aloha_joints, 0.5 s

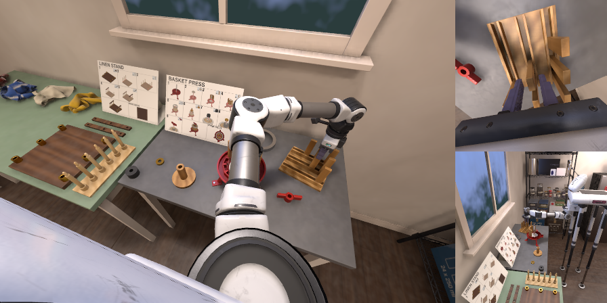R joints -20 94 100 81 84 81 47, 800 -199 131, 0 0 -100, 96 -29 0, 30. Torso joints 686. Base. Camera 243 25 692, 60 21 -77, 33 -94 0
[-0.351, 1.643, 1.739, 1.406, 1.470, 1.418, 0.823, 0.27, 0.686, 0.000, 0.000, 0.000]

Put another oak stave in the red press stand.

[-0.353, 1.634, 1.748, 1.408, 1.478, 1.407, 0.822, 0.00, 0.686, 0.000, 0.000, 0.000]
